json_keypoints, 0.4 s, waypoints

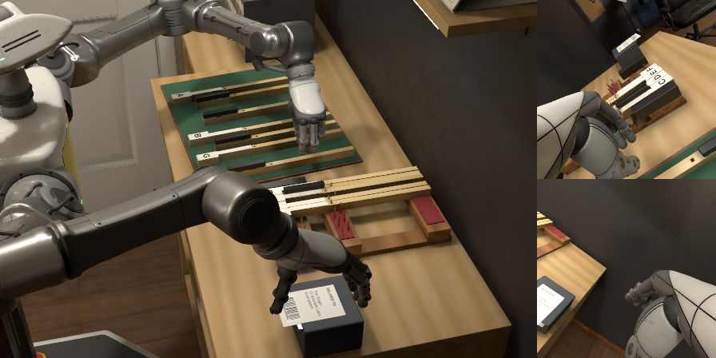R 471 -512 286, 0 0 -100, 100 0 0, 104, tips 9 -10 133, 25 112 135, 7 113 135, -11 113 131. L 622 108 92, 1 -1 -100, -8 100 -1, 18, tips 16 -34 134, 25 -67 135, 7 -67 135, -11 -43 71. Base. Camera 228 -1284 1152, 17 76 -63, 97 -23 -1
{"right": {"points": [471.1, -512.9, 406.4, 409.0, -512.5, 286.6, 532.7, -512.5, 286.3], "thumb": [8.8, -10.0, 133.1], "index": [24.9, 112.2, 134.9], "middle": [6.5, 112.7, 135.3], "ring": [-11.4, 113.1, 131.3]}, "left": {"points": [620.8, 108.9, 212.1, 620.3, 126.8, 92.0, 623.5, 89.4, 92.2], "thumb": [15.8, -33.6, 134.0], "index": [25.1, -67.2, 135.1], "middle": [7.1, -67.5, 135.4], "ring": [-10.9, -43.4, 71.2]}, "base": [0.0, 0.0, 0.000]}

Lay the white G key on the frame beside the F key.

{"right": {"points": [471.1, -512.2, 407.2, 409.1, -512.0, 287.3, 532.8, -512.0, 287.2]}, "left": {"points": [584.0, 214.1, 183.0, 582.5, 232.5, 62.9, 585.6, 195.0, 63.1], "thumb": [15.5, -33.2, 133.9], "middle": [7.1, -67.1, 135.4], "ring": [-10.8, -43.3, 71.1]}, "base": [-0.1, -0.2, 0.000]}
